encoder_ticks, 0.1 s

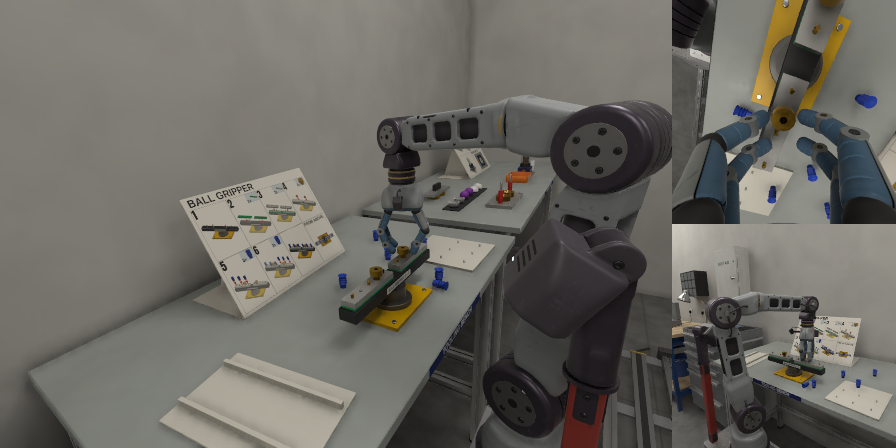R joints 19 -14 108 0 86 -40, 607 -102 114, 0 0 -100, 93 36 0, 31, tips 18 -23 147, 18 23 147, -18 23 146, -18 -23 146. Torso joints 113. Base. Camera 254 590 424, 59 -75 -30, -80 -60 -8
2263,1891,3278,2048,3026,1591,31,18,-23,147,18,23,147,-18,23,146,-18,-23,146,113,0,0,2048

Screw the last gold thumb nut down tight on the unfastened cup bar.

2245,1898,3272,2046,3024,1268,31,18,-24,147,18,23,147,-18,22,146,-18,-23,146,113,0,0,2048
